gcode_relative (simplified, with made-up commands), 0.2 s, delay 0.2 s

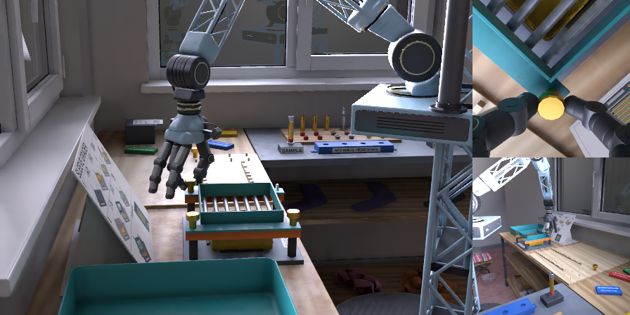R 530 448 120, 0 0 -100, 34 94 0, 24, tips 0 -25 175, 30 94 177, 0 23 178, -30 97 176. Base. Camera -197 1828 627, 38 -88 -28, -92 -40 0

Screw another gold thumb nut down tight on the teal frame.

G91 G1 X0.0 Y0.0 Z0.0 A0.0 B0.0 C0.0 S39.4
M100 (thumb) 0.0 -5.6 1.1
M100 (index) 0.0 13.4 -7.1
M100 (middle) 0.0 5.5 0.1
M100 (ring) 0.0 12.6 -7.4
